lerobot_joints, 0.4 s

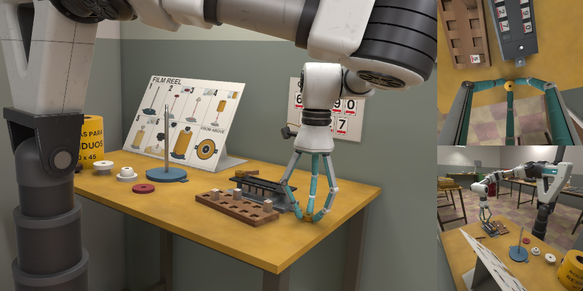R joints 60 68 -75 105 -105 79 -105, 438 -321 817, 0 0 -100, 78 -63 0, 25, tips 0 -18 199, 16 10 199, -17 10 199. Torso joints 379. Base. Camera -329 -737 1162, 73 65 -23, 67 -74 3
{"j1.pos": 60.1, "j2.pos": 68.4, "j3.pos": -75.1, "j4.pos": 104.6, "j5.pos": -105.0, "j6.pos": 79.3, "j7.pos": -104.9, "grip.pos": 14, "thumb_x.pos": 0.0, "thumb_y.pos": -18.3, "thumb_z.pos": 199.4, "index_x.pos": 16.2, "index_y.pos": 9.7, "index_z.pos": 199.4, "middle_x.pos": -16.9, "middle_y.pos": 9.9, "middle_z.pos": 199.2, "t1.pos": 379.4, "forward.pos": 0.0, "left.pos": 0.0, "turn_left.pos": 0.0}

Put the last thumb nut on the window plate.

{"j1.pos": 59.9, "j2.pos": 68.3, "j3.pos": -75.2, "j4.pos": 104.5, "j5.pos": -105.2, "j6.pos": 79.2, "j7.pos": -104.8, "grip.pos": 4, "thumb_x.pos": 0.0, "thumb_y.pos": -10.3, "thumb_z.pos": 197.3, "index_x.pos": 5.0, "index_y.pos": 2.6, "index_z.pos": 195.8, "middle_x.pos": -4.9, "middle_y.pos": 3.0, "middle_z.pos": 195.9, "t1.pos": 379.4, "forward.pos": 0.0, "left.pos": 0.0, "turn_left.pos": 0.0}
